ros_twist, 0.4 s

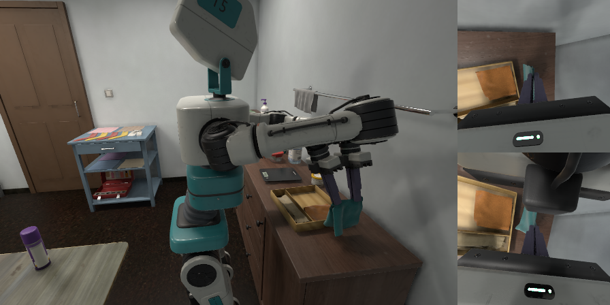R 458 -131 157, 32 -27 -91, 5 -95 30, 2. L 540 -125 157, 8 -30 -95, 6 -95 31, 5. Base. Camera -10 -725 588, 14 93 -35, 99 -15 -2

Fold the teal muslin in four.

right_twist: {linear: {x: -0.002, y: 0.005, z: -0.010}, angular: {x: -0.02, y: -0.02, z: 0.00}}
right_gripper: {position: 0.000}
left_twist: {linear: {x: 0.000, y: 0.005, z: -0.013}, angular: {x: 0.00, y: 0.00, z: 0.00}}
left_gripper: {position: 0.006}
cmd_vel: {linear: {x: 0.000, y: 0.000}, angular: {z: 0.000}}
